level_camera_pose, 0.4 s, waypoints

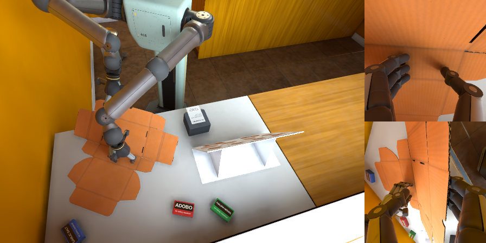R -313 778 606, -13 90 -42, 27 44 86, 61, tips 0 -40 145, 23 38 146, 0 39 146, -23 39 146. L -251 913 397, -1 100 0, 95 1 -31, 59, tips 0 39 145, 23 -38 146, 0 -38 146, -23 -38 147. Base. Camera 1713, 3 82 57, 100 -4 0
R422694401487590458527544586061t500500500i500500500m500500500r500500500 L437728349499600500595501469059t500500500i500500500m500500500r500500500 B500500500

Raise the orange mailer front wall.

R419686393487590459527543586061t500500501i500499500m500499500r500499500 L438732349499600501595502468065t500504501i500499501m500499501
